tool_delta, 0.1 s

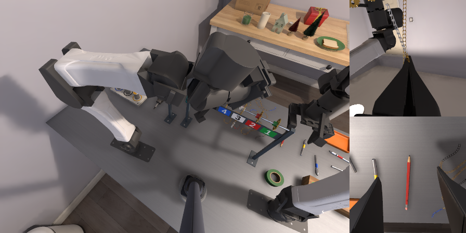R 459 511 238, 1 100 -5, -92 3 40, 75. L 191 280 263, 88 23 42, -33 -35 88, 0. Camera 1482, 0 84 55, 100 0 0

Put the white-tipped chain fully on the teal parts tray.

L499532526499508507500
